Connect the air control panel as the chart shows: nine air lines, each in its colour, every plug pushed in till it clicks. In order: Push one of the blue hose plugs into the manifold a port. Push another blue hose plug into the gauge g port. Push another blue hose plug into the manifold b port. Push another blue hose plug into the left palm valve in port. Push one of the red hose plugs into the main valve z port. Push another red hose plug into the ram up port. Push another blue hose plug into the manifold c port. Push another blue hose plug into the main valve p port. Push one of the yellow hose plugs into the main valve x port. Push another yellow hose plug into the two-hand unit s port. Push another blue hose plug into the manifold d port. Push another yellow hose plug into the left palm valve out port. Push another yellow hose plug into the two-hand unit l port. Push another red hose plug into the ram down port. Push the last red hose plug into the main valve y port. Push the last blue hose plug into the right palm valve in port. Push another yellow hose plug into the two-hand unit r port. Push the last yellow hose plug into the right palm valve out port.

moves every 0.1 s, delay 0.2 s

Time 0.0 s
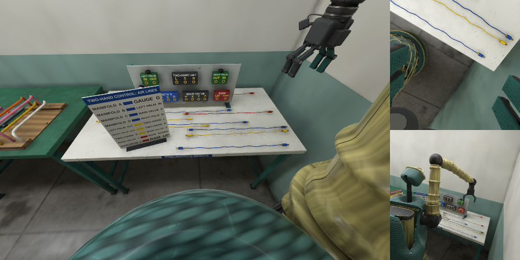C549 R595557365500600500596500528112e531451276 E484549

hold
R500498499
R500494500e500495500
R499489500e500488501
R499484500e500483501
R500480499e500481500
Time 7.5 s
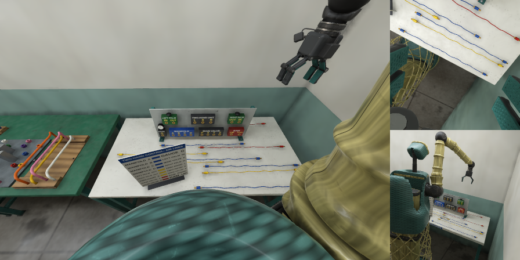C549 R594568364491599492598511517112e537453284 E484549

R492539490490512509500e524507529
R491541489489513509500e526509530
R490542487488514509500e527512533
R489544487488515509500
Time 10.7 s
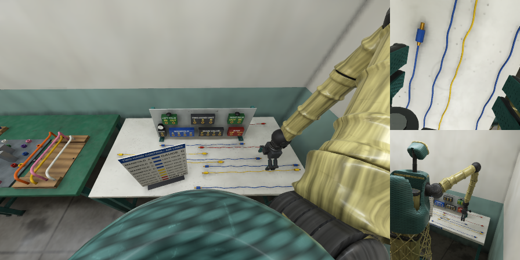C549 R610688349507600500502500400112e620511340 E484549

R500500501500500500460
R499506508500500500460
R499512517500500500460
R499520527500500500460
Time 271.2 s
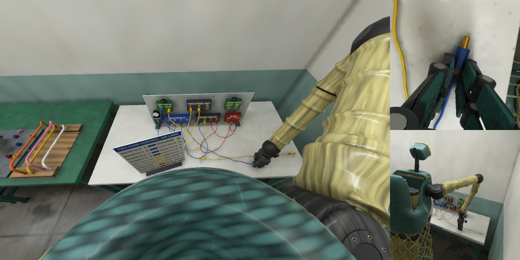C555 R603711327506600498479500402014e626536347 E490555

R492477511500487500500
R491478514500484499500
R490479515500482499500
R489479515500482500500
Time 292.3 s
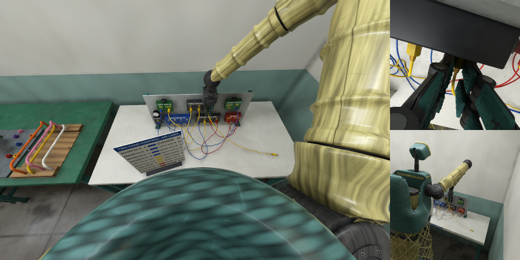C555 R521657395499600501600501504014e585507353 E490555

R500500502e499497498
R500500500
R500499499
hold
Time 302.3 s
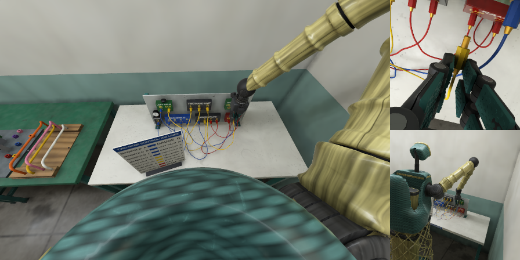C555 R559657380499600507600500504014e607497335 E490555

R499500500
R500500500500500500500
hold
hold
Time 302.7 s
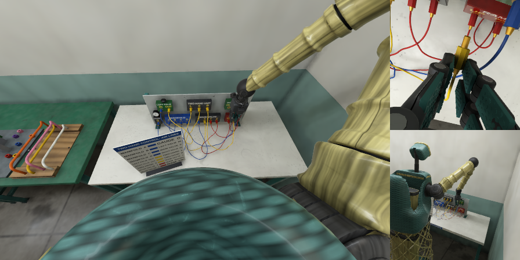C555 R559657380499600507600500505014e607497335 E490555

R496498508
R494497517
R495498519
R496499518
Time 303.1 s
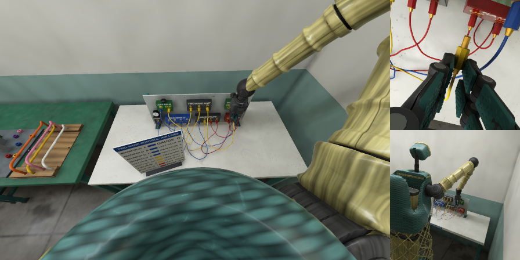C555 R558657383499600507600500504014e607498337 E490555

R498499515e504507504
R498499511e505507503
R499499509
R499500508
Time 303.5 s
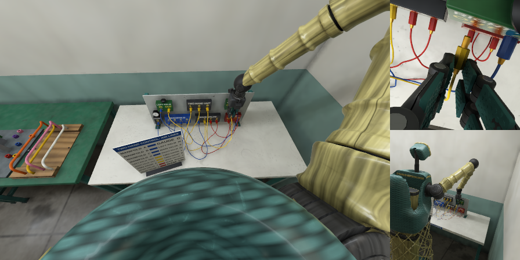C555 R557657390499600507600500504014e609502338 E490555

R499500507
R499499506
R500499504
hold
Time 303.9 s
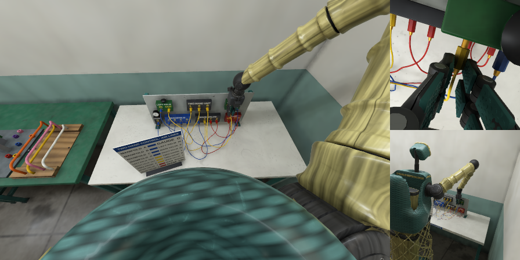C555 R557657393499600506600500504014e609503339 E490555

hold
R500499505
R500499507
R499499508
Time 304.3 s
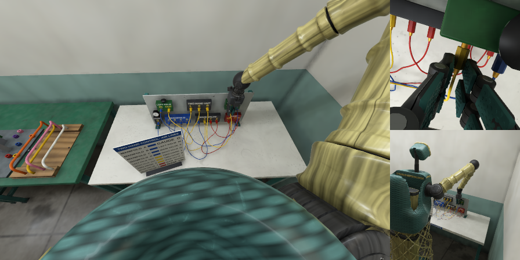C555 R557657394499600506600500505014e609504340 E490555

R499499509
R500499511
R500500512
R499500511
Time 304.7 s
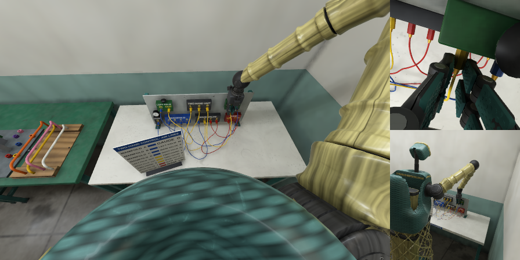C555 R556657396499600505600500505014e610505341 E490555

hold
R499499505
R500499502
R500499499
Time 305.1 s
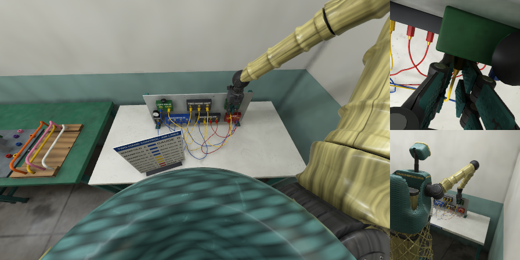C555 R556657397499600505600500504014e609505341 E490555

R500499498
hold
hold
R499498498500500500516
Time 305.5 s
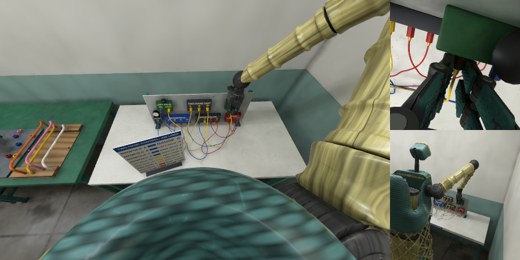C555 R557657396499600507600500504014e608503340 E490555

hold
hold
hold
R500497498
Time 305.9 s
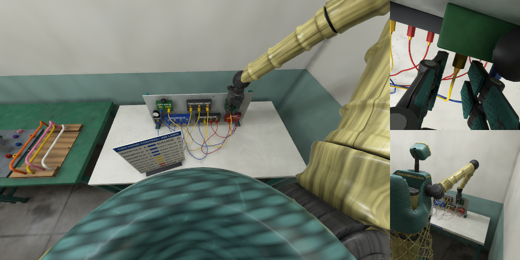C555 R556656395499600507600501504030e609503340 E490555

R500490494e506494492
R500482487e509488485
R500477477e508482479
R500476469e507478475
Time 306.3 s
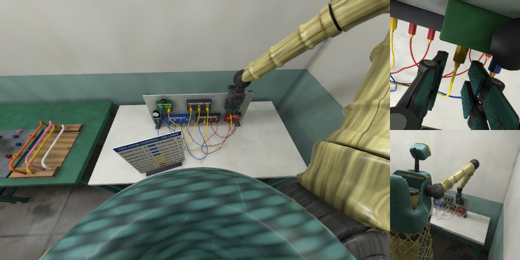C555 R557652392499600507600501504030e611500336 E490555

R500477463e507476473
R501480461500500500540e506477473
R501483462500500500540e504480474
R501487467499500500540
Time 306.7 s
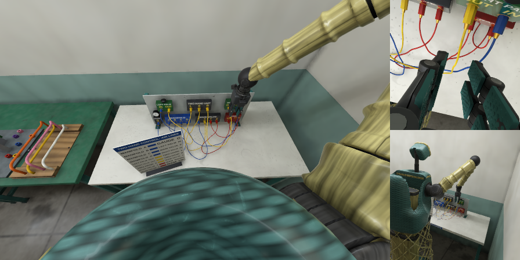C555 R557642377499600508600501504032e614490324 E490555

R501489473499500500529
R500492480
R500495486
R500498492e503499496
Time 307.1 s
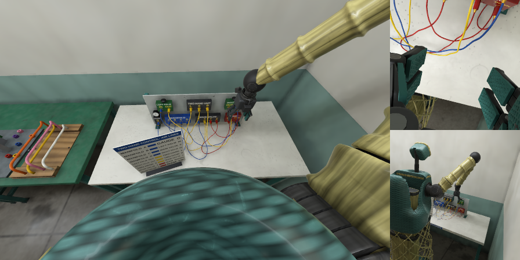C555 R558637365499600508600501504080e614483315 E490555

hold
hold
hold
hold
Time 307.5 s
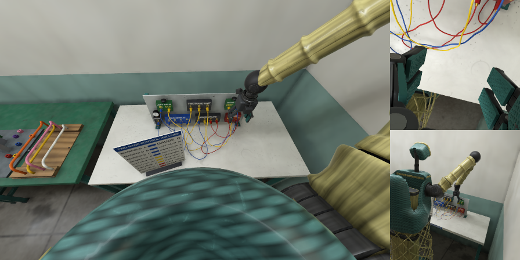C555 R558637363499600507600501504080e615483314 E490555

hold
hold
hold
hold
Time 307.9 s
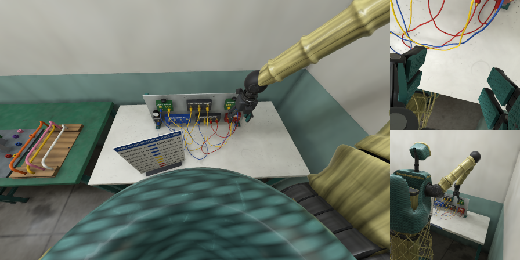C555 R558637363499600507600501504080e615483314 E490555

hold
hold
hold
hold
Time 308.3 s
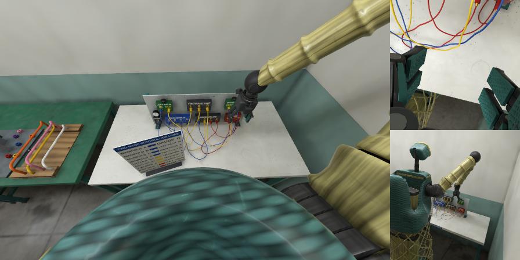C555 R558637363499600507600501504080e615483314 E490555

hold
hold
hold
hold
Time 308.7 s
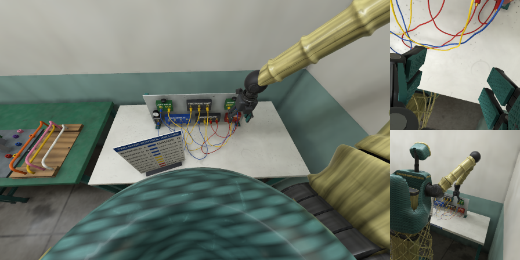C555 R558637363499600507600501504080e615483314 E490555

done
